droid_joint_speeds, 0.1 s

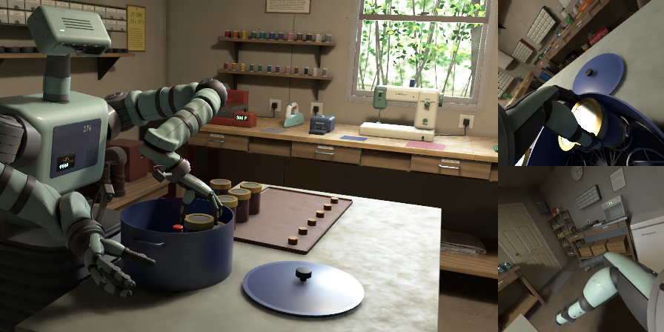R joints 87 94 -104 122 25 -80 -141, 555 -426 208, 92 18 -34, 19 -98 0, 81, tips 13 -10 103, 20 86 105, 5 88 105. L joints 111 29 -93 107 -146 114 -86, 455 -1 154, 0 0 -100, -87 -49 0, 65, tips 12 0 106, 20 -78 106, 5 -79 106. Torso joints 239. Base. Camera 979 -1097 571, -34 91 -23, 93 35 5

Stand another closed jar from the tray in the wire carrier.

[0.00, 0.00, 0.00, 0.00, -0.01, 0.01, 0.00, 0.00, 0.000, 0.000, 0.000, 0.000, 0.000, 0.000, 0.000, 0.000, 0.000, 0.00, -0.01, 0.00, -0.01, 0.00, 0.00, 0.00, 0.37, 0.000, 0.000, 0.000, 0.000, 0.000, 0.000, 0.000, 0.000, 0.000, 0.000, 0.000, 0.000, 0.00]
